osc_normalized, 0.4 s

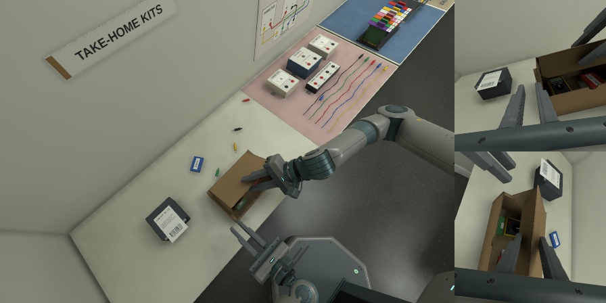R 599 4 147, 50 50 -71, 82 0 58, 36. L 527 140 129, 95 0 -30, -3 -99 -10, 22. Base. Camera 483 179 867, 33 -27 -90, -71 -70 -5

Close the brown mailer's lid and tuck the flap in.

[-0.089, 0.000, -0.165, -0.007, -0.213, -0.002, 0.45, 0.056, 0.210, -0.045, 0.443, -0.059, -0.081, 0.66, 0.000, 0.000, 0.000]
